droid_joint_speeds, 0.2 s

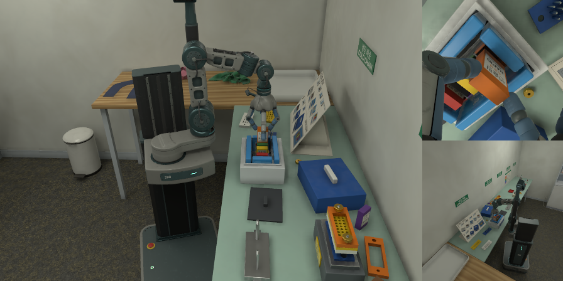R joints -98 17 -10 123 1 67 6, 84 427 1028, 1 0 -100, 29 96 0, 43, tips 0 -30 158, 119 0 141, 0 31 157, -120 0 140. Torso joints 592. Base. Camera 1384 -17 1789, -85 14 -52, 19 98 -5

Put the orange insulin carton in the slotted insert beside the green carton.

[0.01, -0.01, 0.10, 0.16, -0.01, -0.26, 0.01, 0.83, 0.000, 0.000, 0.000, 0.000, 0.000, 0.000, 0.000, 0.000, 0.000, 0.000, 0.000, 0.000, 0.000, 0.000, 0.000, 0.00]
